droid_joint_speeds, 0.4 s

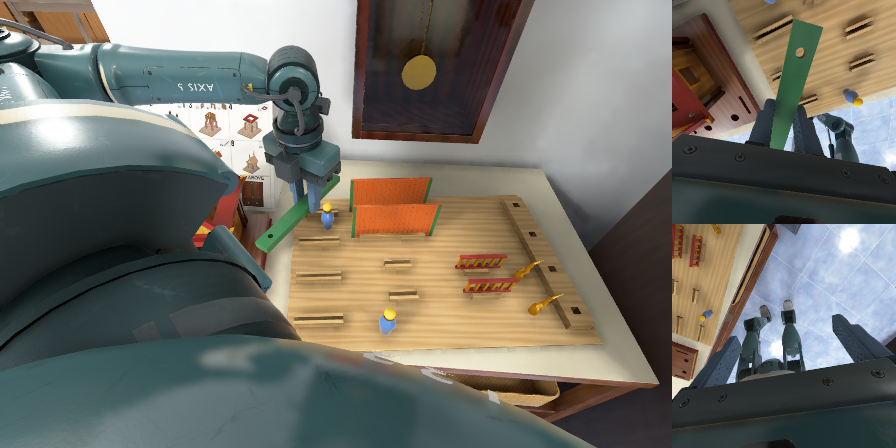R joints 126 44 -98 109 -60 97 -114, 382 -166 454, 0 0 -100, 0 -100 0, 110. L joints 91 95 -97 129 -94 85 49, 302 387 243, 1 -1 -100, 25 -97 1, 23. Torso joints 462. Base. Head 49 49. Camera 81 59 628, 44 50 -75, 75 -66 0

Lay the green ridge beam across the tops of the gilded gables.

[0.00, 0.00, 0.00, 0.00, 0.00, 0.00, 0.00, 0.00, 0.18, 0.70, 0.26, -0.22, 0.15, 0.39, -0.30, 1.00, 0.002, 0.000, 0.000, 0.000, 0.00, 0.00]
